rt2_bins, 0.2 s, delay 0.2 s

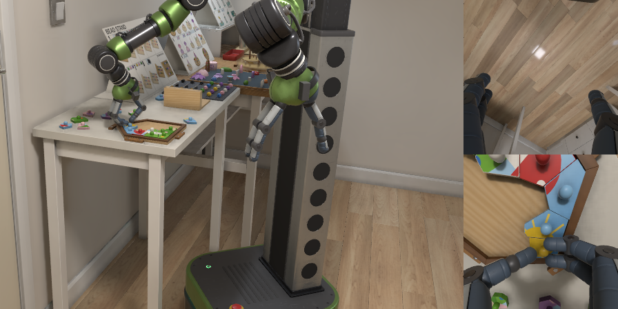R 438 -184 16, -7 -2 -100, 95 29 -7, 8, tips 0 -13 129, 12 12 130, -12 12 130. L 341 703 241, 0 0 -100, -100 0 0, 126, tips 0 75 145, 12 -74 147, -12 -74 147. Base. Camera 831 1563 589, -38 -86 -35, -92 38 6

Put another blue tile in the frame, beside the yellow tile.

0 112 126 138 129 116 133 236 128 128 128 128 128 129 128 128 129 128 128 128 128 128 128 0 128 128 128 128 128 128 128 128 128 128 128 128
